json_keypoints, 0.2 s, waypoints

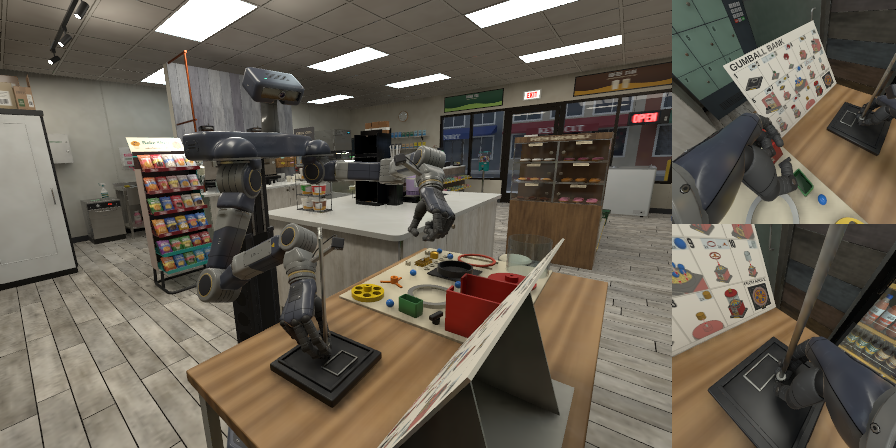R 469 -397 942, 42 8 -91, 17 -99 -1, 8, tips 15 36 124, 24 58 125, 7 59 126, -10 43 56, -22 42 51. L 584 -134 1103, -29 -30 -91, -76 65 3, 13, tips 17 -27 106, 18 -67 107, 6 -44 74, -10 -40 66, -21 -39 60. Base. Camera 769 -852 1314, -49 84 -22, 87 49 -4
{"right": {"points": [419.4, -407.0, 1050.7, 467.1, -383.7, 942.1, 471.8, -411.1, 941.9], "thumb": [15.2, 35.8, 123.9], "index": [24.4, 58.4, 125.2], "middle": [7.0, 58.9, 126.1], "ring": [-10.1, 43.1, 55.9], "little": [-21.9, 42.0, 51.0]}, "left": {"points": [619.7, -98.0, 1212.1, 571.7, -123.1, 1103.7, 597.0, -144.6, 1102.6], "thumb": [17.2, -26.9, 106.2], "index": [17.5, -66.6, 107.4], "middle": [6.4, -43.8, 73.8], "ring": [-9.8, -40.3, 65.9], "little": [-21.4, -39.3, 59.7]}, "base": [0.0, 0.0, 0.000]}

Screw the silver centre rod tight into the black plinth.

{"right": {"points": [421.7, -377.5, 1051.2, 472.7, -384.8, 942.4, 466.1, -403.7, 942.4], "thumb": [16.9, 45.0, 121.0], "index": [23.0, 52.1, 123.4], "middle": [6.3, 50.9, 122.8], "ring": [-10.1, 43.6, 55.6], "little": [-21.5, 42.0, 50.9]}, "left": {"points": [618.9, -97.3, 1212.9, 571.2, -122.8, 1104.4, 597.2, -144.5, 1103.4], "thumb": [17.8, -26.1, 106.9], "index": [17.5, -66.5, 107.3], "middle": [6.4, -43.8, 72.5], "ring": [-9.9, -41.7, 64.7], "little": [-21.2, -39.2, 58.8]}, "base": [0.2, -0.4, 0.000]}
